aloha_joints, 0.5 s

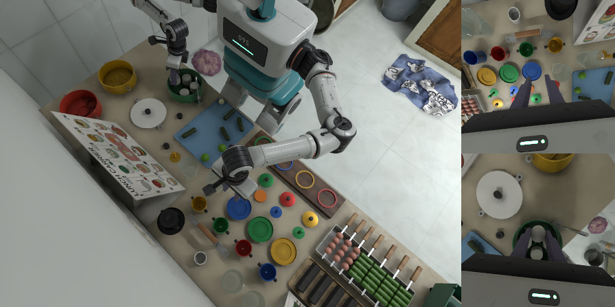R joints 100 51 -90 137 94 -98 -39, 322 -207 90, 10 -14 -99, -82 -57 0, 38. L joints 109 45 -97 73 -79 100 29, 540 319 178, 0 0 -100, 0 -100 0, 36. Torso joints 278. Base. Camera 750 466 1045, -32 -26 -91, -69 73 4
[1.906, 0.779, -1.687, 1.277, -1.375, 1.751, 0.502, 0.28, 1.738, 0.887, -1.569, 2.394, 1.633, -1.718, -0.679, 0.30, 0.278, 0.000, 0.000, 0.000]

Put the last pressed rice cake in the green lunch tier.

[1.907, 0.779, -1.687, 1.277, -1.375, 1.752, 0.502, 0.28, 1.660, 0.889, -1.671, 2.409, 1.480, -1.644, -0.663, 0.30, 0.278, 0.000, 0.000, 0.000]
